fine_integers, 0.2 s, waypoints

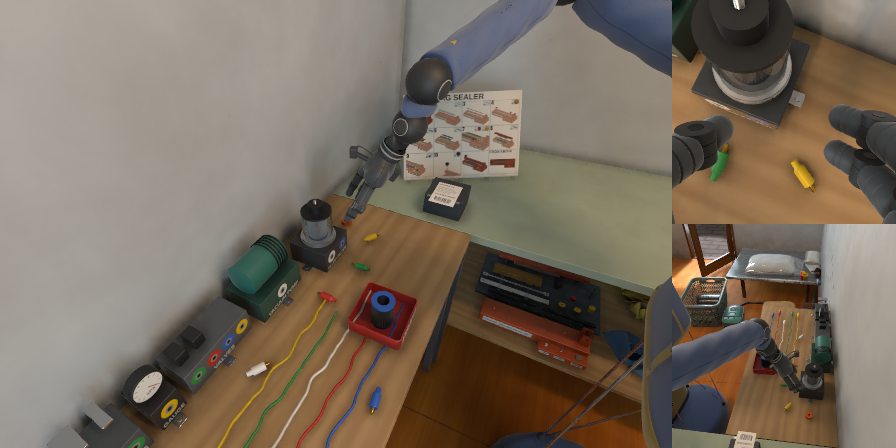R 814 -98 165, 47 16 -87, 39 -92 4, 72, tips 0 -51 177, 15 43 178, -15 44 178. Camera 399 527 725, 46 -61 -64, -82 -57 -5
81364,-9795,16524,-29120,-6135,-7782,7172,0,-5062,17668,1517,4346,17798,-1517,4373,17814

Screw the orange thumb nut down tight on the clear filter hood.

86429,-16252,9993,-29791,-9277,-1853,4625,0,-3361,17617,1517,3262,17754,-1517,3252,17771
